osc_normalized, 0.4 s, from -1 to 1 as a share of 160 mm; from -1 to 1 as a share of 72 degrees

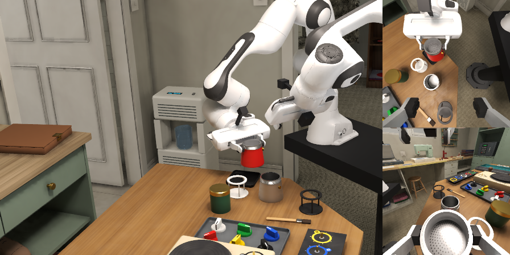R 618 -96 126, 6 98 -21, 100 -6 0, 65. L 581 57 242, -3 -57 -82, -100 6 0, 80. Camera 1516 1182 789, -44 -82 -35, -87 50 -7

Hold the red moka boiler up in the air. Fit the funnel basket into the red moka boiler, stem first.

[0.118, -0.135, -0.278, 0.007, 0.003, -0.041, -0.37, 0.000, -0.001, 0.000, 0.000, 0.000, 0.000, -0.99]
